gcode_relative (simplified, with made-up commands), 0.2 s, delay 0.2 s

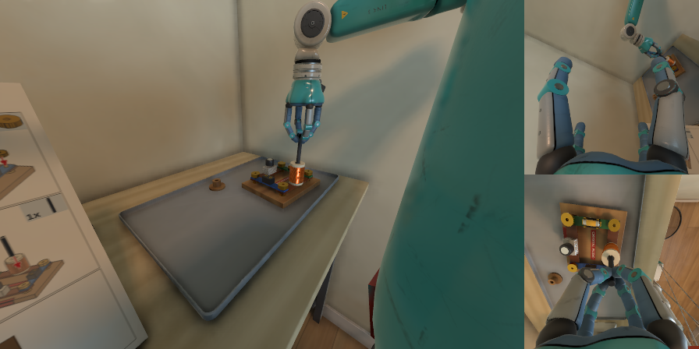R 329 -472 160, 1 -2 -100, -71 70 -2, 4, tips 0 -8 123, 7 0 123, 0 10 123, -11 0 122. L 339 -20 424, 28 -96 -7, -92 -25 -29, 126, tips 0 73 123, 73 0 123, 0 -73 123, -73 0 123. Base. Head -51 24. Camera 134 -72 253, 57 -71 -41, -78 -62 0

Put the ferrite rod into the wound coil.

T1 G91 G1 X-0.5 Y-0.1 Z-4.6 A0.0 B0.0 C0.0 S0.0
